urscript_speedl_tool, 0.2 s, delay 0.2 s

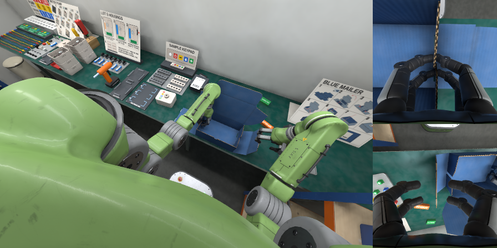R 388 587 210, -12 98 15, -88 -18 44, 48, tips 19 -32 131, 18 32 130, -18 32 130, -18 -32 131. L 102 730 399, -11 97 -21, -88 0 47, 0, tips 18 5 145, 18 -8 140, -18 -4 142, -18 10 143. Base. Camera 764, 0 88 47, 100 0 0

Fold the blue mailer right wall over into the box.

speedl(in_tool([0.003, -0.067, -0.001, 0.00, -0.01, 0.00]), a=5) # right
rq_move(157) # right
set_thumb([0.000, 0.000, 0.000]) # right
set_index([0.000, 0.000, 0.000]) # right
set_middle([0.000, 0.000, 0.000]) # right
set_ring([0.000, 0.000, 0.000]) # right
speedl(in_tool([0.000, -0.002, 0.000, 0.00, 0.00, 0.00]), a=5) # left
rq_move(255) # left
set_thumb([0.000, 0.000, 0.000]) # left
set_index([0.000, 0.000, 0.000]) # left
set_middle([0.000, 0.000, 0.000]) # left
set_ring([0.000, 0.000, 0.000]) # left
set_base([0.000, 0.000, 0.00])
